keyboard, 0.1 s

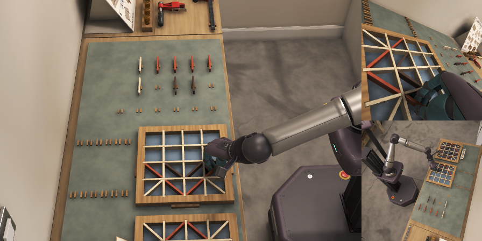R 78 1217 834, -4 100 3, -70 -5 71, 1, tips 15 39 124, 24 55 125, 6 55 125, -10 43 56, -22 42 51. Base. Camera 1254, -1 77 64, 100 2 0

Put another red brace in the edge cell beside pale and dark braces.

> x1 thumb -1 -7 2 index 1 4 1 middle 0 4 1
